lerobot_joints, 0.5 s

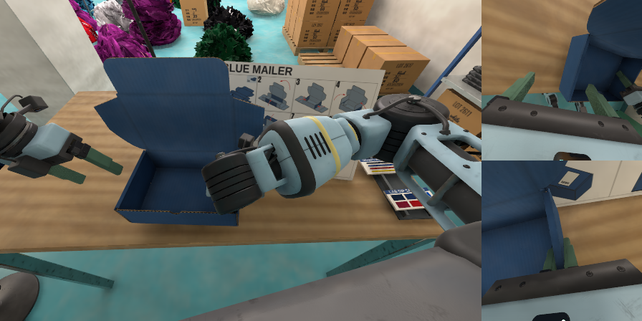R joints 112 21 -94 123 52 -104 114, 456 -69 69, 50 -15 -85, -26 -97 1, 9. L joints 106 56 -64 109 97 -86 38, 503 228 153, 7 -37 -93, -24 -91 34, 100. Torso joints 356. Base. Head -13 50. Camera 207 -18 473, 63 -15 -77, -23 -97 0
{"right_j1.pos": 112.3, "right_j2.pos": 21.2, "right_j3.pos": -93.5, "right_j4.pos": 123.4, "right_j5.pos": 52.0, "right_j6.pos": -103.6, "right_j7.pos": 114.4, "right_grip.pos": 8, "left_j1.pos": 105.6, "left_j2.pos": 56.4, "left_j3.pos": -63.9, "left_j4.pos": 109.2, "left_j5.pos": 96.9, "left_j6.pos": -86.0, "left_j7.pos": 38.4, "left_grip.pos": 91, "t1.pos": 356.3, "forward.pos": 0.0, "left.pos": 0.0, "turn_left.pos": 0.0, "pan.pos": -13.1, "tilt.pos": 50.0}

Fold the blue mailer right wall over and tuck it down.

{"right_j1.pos": 112.3, "right_j2.pos": 21.2, "right_j3.pos": -93.5, "right_j4.pos": 123.5, "right_j5.pos": 51.9, "right_j6.pos": -103.6, "right_j7.pos": 114.5, "right_grip.pos": 0, "left_j1.pos": 105.6, "left_j2.pos": 56.5, "left_j3.pos": -63.9, "left_j4.pos": 109.2, "left_j5.pos": 96.9, "left_j6.pos": -85.9, "left_j7.pos": 38.4, "left_grip.pos": 91, "t1.pos": 356.3, "forward.pos": -18.9, "left.pos": -75.7, "turn_left.pos": -0.7, "pan.pos": -13.2, "tilt.pos": 49.9}
